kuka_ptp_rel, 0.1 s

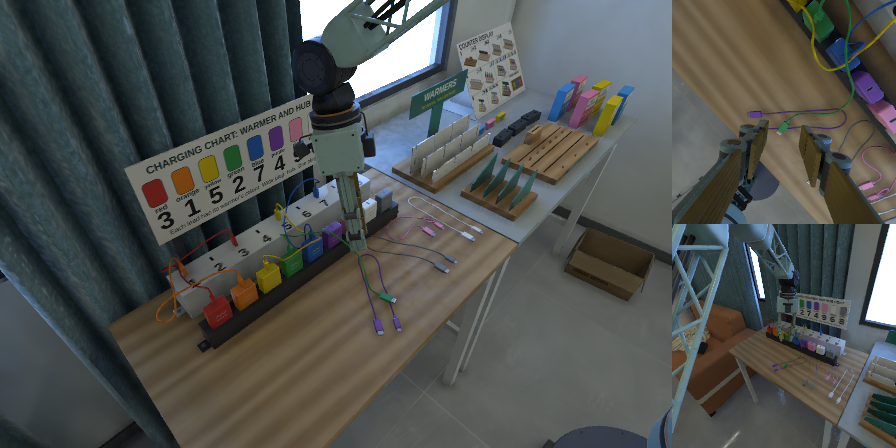R joints -19 43 86 4 64 -25, 774 278 191, -23 -1 -97, 65 -74 -15, 46. Torso joints 90. Camera 370 715 744, 55 -51 -66, -69 -72 -2

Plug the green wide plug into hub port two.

PTP_REL {A1 -0.61, A2 1.06, A3 -1.02, A4 -1.28, A5 2.61, A6 3.89}
